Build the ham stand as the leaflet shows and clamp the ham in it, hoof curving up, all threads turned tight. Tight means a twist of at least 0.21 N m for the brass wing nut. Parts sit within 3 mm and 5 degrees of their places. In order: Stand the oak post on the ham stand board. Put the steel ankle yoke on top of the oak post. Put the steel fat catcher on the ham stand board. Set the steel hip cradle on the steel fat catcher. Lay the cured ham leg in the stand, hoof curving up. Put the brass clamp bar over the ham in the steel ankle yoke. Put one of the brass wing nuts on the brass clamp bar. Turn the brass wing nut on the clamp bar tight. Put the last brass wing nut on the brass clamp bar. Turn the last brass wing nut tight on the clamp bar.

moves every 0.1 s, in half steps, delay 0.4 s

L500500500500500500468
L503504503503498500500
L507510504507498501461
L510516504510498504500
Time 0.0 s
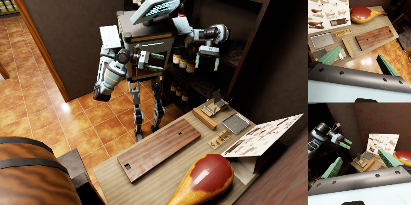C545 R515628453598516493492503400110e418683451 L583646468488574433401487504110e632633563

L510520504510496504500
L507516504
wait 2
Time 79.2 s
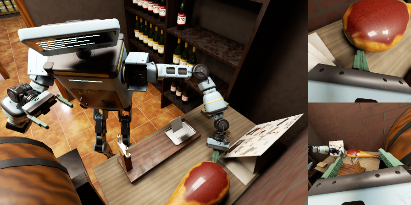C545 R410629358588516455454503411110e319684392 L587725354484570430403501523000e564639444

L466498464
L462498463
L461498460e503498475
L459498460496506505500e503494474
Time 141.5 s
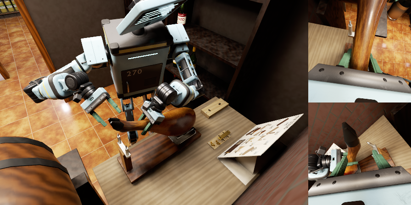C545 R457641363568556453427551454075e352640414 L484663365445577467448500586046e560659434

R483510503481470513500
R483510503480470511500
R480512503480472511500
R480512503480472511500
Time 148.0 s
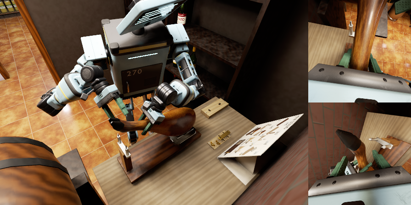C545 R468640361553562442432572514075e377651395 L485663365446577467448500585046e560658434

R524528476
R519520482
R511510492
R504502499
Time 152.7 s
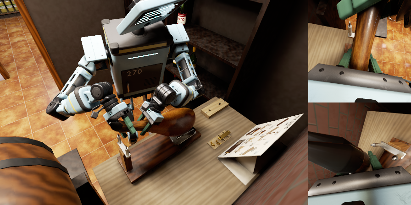C545 R475651352551561440432572516050e382658395 L482664367445577468450500587046e559659434

R520498472500490500500e510492490 L520494475503490500500
R520498475500490500500 L520494478503490500500
R513498485 L514494486501494499500
hold
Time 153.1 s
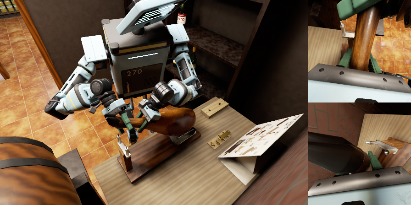C545 R473651353550562439432572517050e381658396 L481664368444577470452500588046e559659434

hold
hold
hold
hold
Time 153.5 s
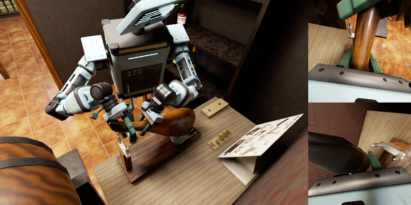C545 R476651350553562442432572514050e383657394 L483664365446577467448500586046e559658433

R500498500500500500500
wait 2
R517498486500492500500 L519494487501492499500
R534498469500484500500 L531494475501486499500
R540498466500484500500 L536494471503484500500
R534500472500488500500 L531496478503488500500
R511498497499496499500 L516494499500496500500
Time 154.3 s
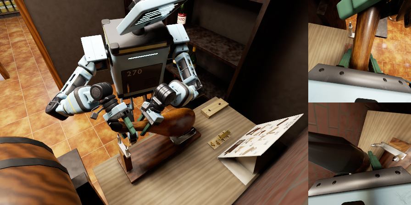C545 R476651349553562442432572514050e384657394 L484664364446577467447500585046e560658433

R486498522499508499500 L496494521500508500500
R470500538500514497500 L486496534501516499500
R468500542500516497500 L484496538501516499500e497508503
R470500541499516499500 L485496537501516499500e494508503
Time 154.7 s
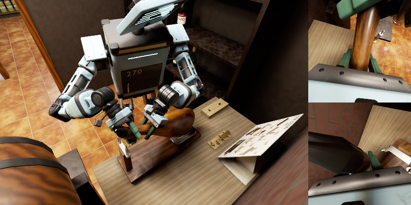C545 R483651343558563448430571507050e389656391 L489664359449577462439499579046e561657433

R473500541499514499500 L487496535501514499500
R476500538499512499500 L488496534501514499500
R480500531500510500500 L493496527501512499500
R497500506500500500500 L504494504503502500500
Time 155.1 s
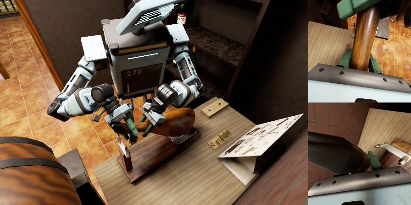C545 R477651349553562442431571514050e384657394 L484663364445577467447499585046e560659434

R513500482500492500500 L516496485503494500500
R521498473500488500500 L521494476503490500500
R520498475500490500500 L521494479503490500500
R513498487500494500500 L514494489
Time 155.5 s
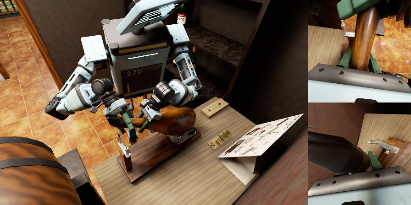C545 R473651356548562438433572519050e381657395 L481664370443577471454500589046e559659434

R504498496
L507494501
hold
L507494501501500499500
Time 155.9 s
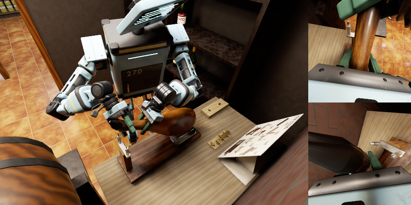C545 R477651350553562442431571514050e384657394 L484664365445577467448500586046e560658434

hold
hold
R514498483499492499500 L517494486501492499500
R529498466500486500500 L527494471503486500500
R534498461500484500500 L531494466503484500500
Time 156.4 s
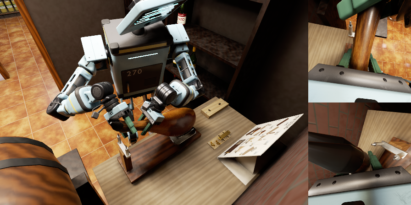C545 R477651350553562442431571514050e384657394 L484664365446577467448500585046e560658434

R530498468499486499500e517492489 L527494473501486499500
R507498496497496497500 L510494496499496499500
R483496522497508497500 L493494521499508499500
R470496538497514497500 L483494534500514500500
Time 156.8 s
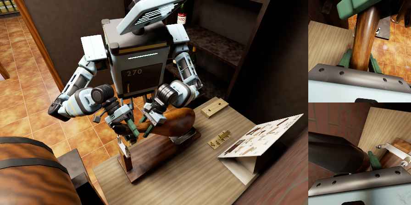C545 R483651343557563448430571508050e388657392 L488664359449577463440499580046e560657433

R468498539499514499500 L483494537501516499500
R470498541500514497500 L484496535501516499500
R471498539500512497500 L484496535501514499500
R474500537499512499500 L487496532501514499500
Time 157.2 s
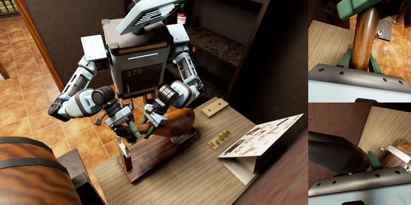C545 R479651347554563444430571512050e386656393 L485664363446577465445499584045e560658434

R480500528499510499500 L491496525503512500500
R496498504500502500500 L504496504503502500500e494500497
R513498482500492500500 L516494485503494500500
R522498471500488500500 L521494476503490500500
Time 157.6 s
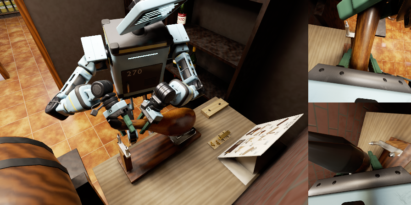C545 R474651354549562439432571518050e381657395 L482664368444577470453500588045e560659434

R520498475500488500500 L520494478503490500500
R511498486 L514494489
R504498496499498499525 L509494497
hold
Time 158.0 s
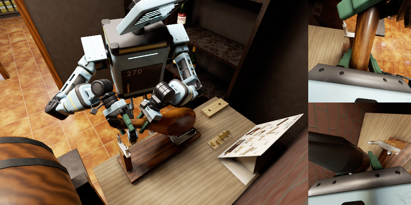C545 R476651351552562441432571516050e382657395 L483664366445577468449500586045e559659434

hold
hold
R500496503
R487482515
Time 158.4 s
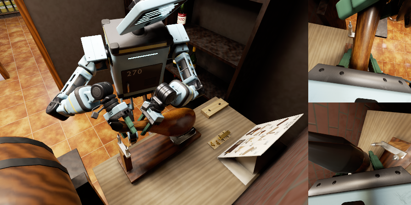C545 R476651350553562442432572514068e383657394 L484664365446577467448500585045e559658434

R473466532
R463454545e466468505
R458450549499498501500
R456456543494490506500
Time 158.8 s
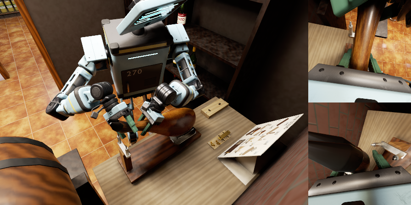C545 R475650351553562442432572514075e382657394 L484664365446577467448500585045e559658434

R460470534489482508500 L501498501
R469488519484476510500 L496512496507500493500
R482500507483476508500 L489526491509500489500
R492504500489484506500 L492520494509502492500
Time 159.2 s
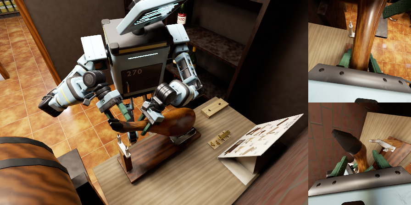C545 R466640361554561442430571511075e374650397 L484664365446577467448500585045e560658434

hold
hold
hold
R493502501491488506500 L494514497507502493500
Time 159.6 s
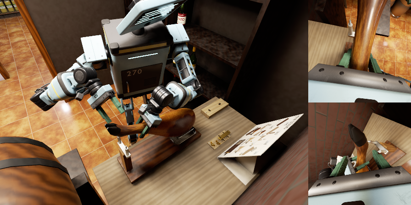C545 R461639363559559445426567492075e365647403 L482668363450581469447500585045e556657432

R486508500484476510500 L485534490513502487500
R482510501482472510500 L480544488513502485500
R483508503480472511500 L482540490511502486500
R486506503480472511500 L486532491511502489500
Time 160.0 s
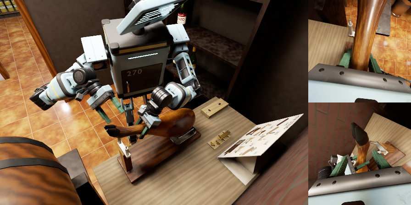C545 R461639363560558445425565488075e363646404 L481669363451582470447500585045e555656432

R484508501480472511500 L489526494510502490500
R483510503481472513500 L490520496509502492500
R483510503481472513500e471462531 L492514497507502493500
R484510501480472511500 L493510499507502496500
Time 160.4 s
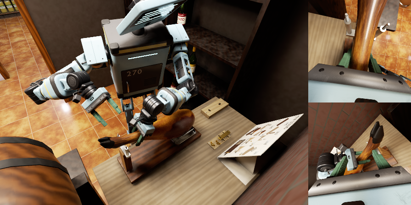C545 R458641363567556451426556463075e355642412 L477680359461589477447499585045e547654429

R483510503480472511500 L494506500506502497500
R482512501480470511500 L494504500
R482510498480470511500
R480510497481472513500
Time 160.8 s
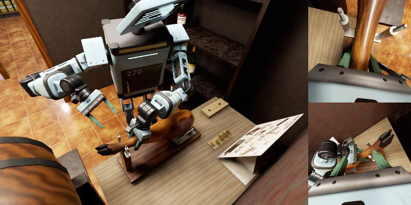C545 R454643363572555458433541438075e348635419 L476685358466592480447499585045e542652428

R480510500481472513500
R480512500480472511500
R480512500480472511500
R480512500480470511500
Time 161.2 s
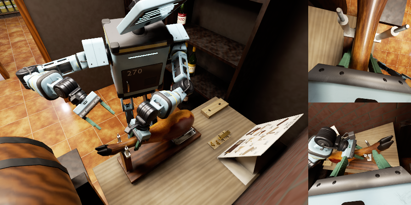C545 R450645363575556465444527422075e345629423 L476685358466592481447499585045e541651428

R480510500482472510500
R483510500484476510500
R484508498487480510500
R490504498493488504500
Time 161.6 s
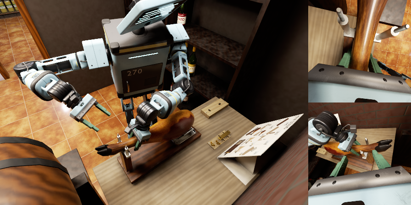C545 R446648364577558474461511409075e344624426 L476685358466592481447499585045e541652428

hold
hold
hold
hold
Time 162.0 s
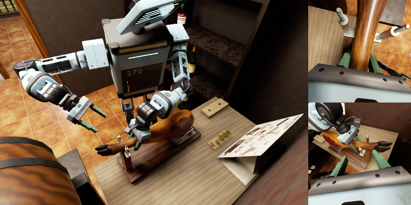C545 R444649364577560479474500403075e344623426 L476685358466592481447498585045e541652428

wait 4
R496502496
hold
hold
hold
L493504499503502500524
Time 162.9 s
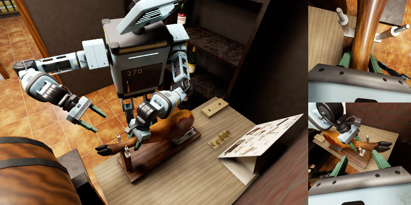C545 R443649363577560479474500403075e344623426 L476685358466592481447498585045e541652428

hold
L499508501
hold
L507494504
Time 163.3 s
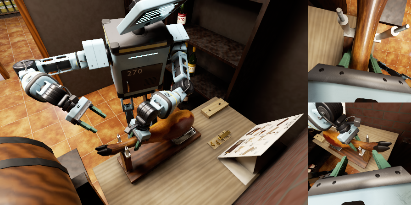C545 R443650363577560479474500403075e344623426 L475685358466592481448499585054e541651428

L511468506
L517446509e516486496
L520432512e517482495
R500500500 L523432512
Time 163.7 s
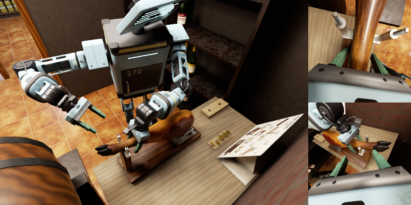C545 R443650363577560479474500403075e344623426 L475685358466592482448497585069e540651428

L518440510
L513456507
L506478503
hold
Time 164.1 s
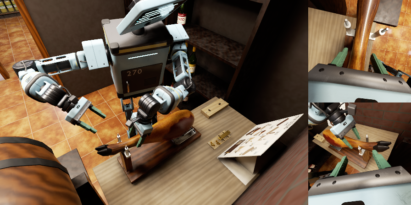C545 R443650363577560479474500403075e344623426 L479672361466592482448497585069e544647426

hold
hold
hold
L499500499
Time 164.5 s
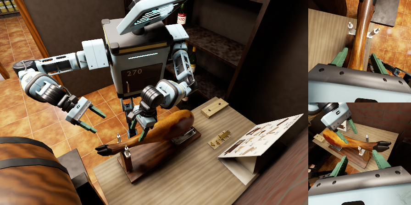C545 R443650363577560479474500403075e344623426 L481666361466592482448497585069e546644426

hold
L499500499
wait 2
R481514513503506509500 L527500510499498501500
R463530525505514517500e491410540 L556498520497498503496
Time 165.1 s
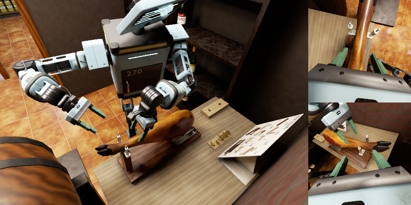C545 R443650363577560479474500403075e344623426 L480666361466592482448497585069e545644426

R454548533508518523500e497400545 L585496529497498503500
R452566536510518521500e504416538 L596496535497498503500
R453584532510516521500 L601498538499500504500
R457588525507514518500 L601494535497500506495
R463596522507512516500 L601498535
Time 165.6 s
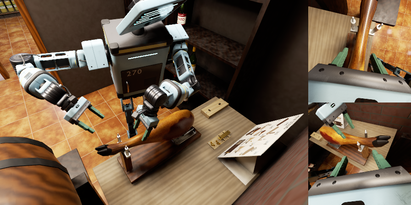C545 R438654367570567476467500405075e342608433 L488666364465592481447498585065e556648429

R466594522506512514500 L603496536497498503497e573522552
R469592522507512513500 L603496536496498504500
R470584521507510513500 L600498536499500504500
R476568515506508511500 L600498536499500504500
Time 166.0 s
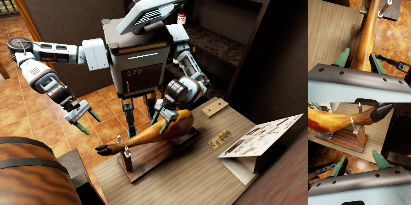C545 R428672373557578473456501410075e344598435 L510665372462590478446498584060e575654438

R482548510503508509500 L600498536497500503497
R489526506 L600504536497498503500
L600510536499498504500e549512570
L601520535499500504500
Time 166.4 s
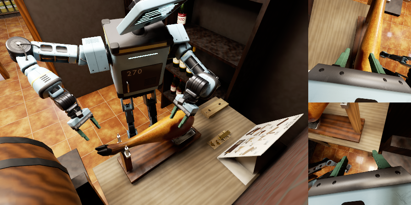C545 R421692379546584473449501414075e346599430 L535664380459588475446499584057e590657451

L597528534497500503497
L594534533496498504500
L592542533
L590550532499500504500
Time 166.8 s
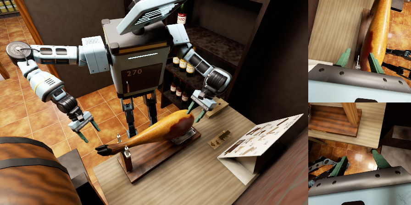C545 R419696379544585473447500415075e345602429 L555665388457586473445499583054e601659467

L586556531499500504500
L583562528497498503500
L580564528497498503500
L580566528497500503500e501512541
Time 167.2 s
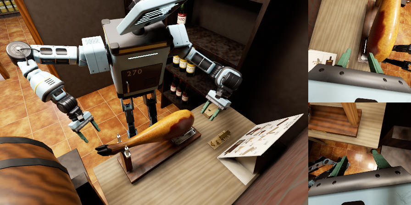C545 R419696379544585472447500415075e345602430 L576674395455584470444499583051e608660483

L580566528497500503500
L579566526499498504500
L580566528499498504500
L580566528497500503500
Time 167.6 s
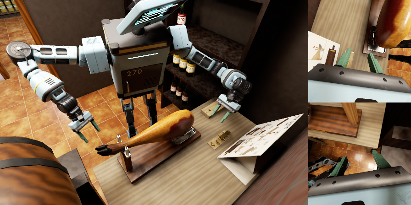C545 R419696379544585473447500415075e345602430 L594687401453582468443499582051e610662494

L580564528497500503500
L579564526497498503500
L576562526499498501500
L562552520499500501500
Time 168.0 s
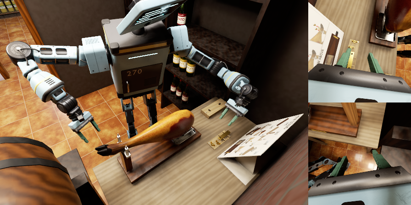C545 R419696379544585473447500415075e345602430 L611702407450580466443499582051e610664498

L545536515499500501500
L524520507
hold
hold
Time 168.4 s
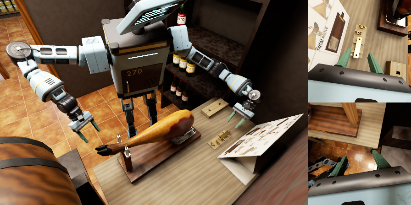C545 R419696379544585473447500415075e345602430 L628715413449578464442500582051e609664493

hold
hold
hold
hold
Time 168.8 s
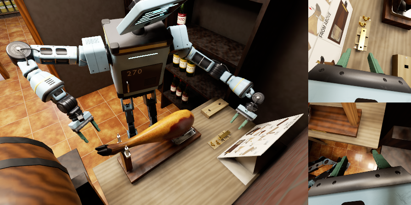C545 R419696379544585472447500415075e345602430 L632719415448578464442500582051e608664490

hold
hold
R501500501
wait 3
L489516497
L477532494
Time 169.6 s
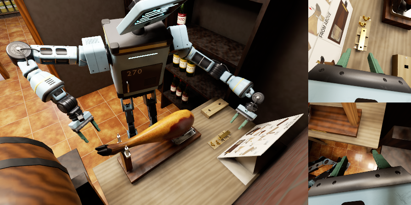C545 R419696379544585472447500415075e345602430 L632719415449578464442500582051e608664490

L472538491
L476534487
L479532487
L482528487
L482528487
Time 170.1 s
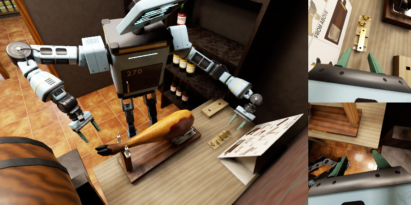C545 R419696379544585473447500415075e345602430 L629723414449578464442500582051e607666491

L483526489
L490514493
L497504497
hold
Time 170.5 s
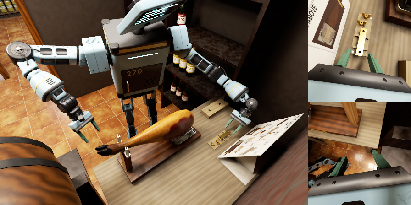C545 R419696379544585473447500415075e345602430 L625730411449578464442500582051e605669488

L500500500499500499460
L500500500499500499460
L501500501500500500460
L500500500500500500471
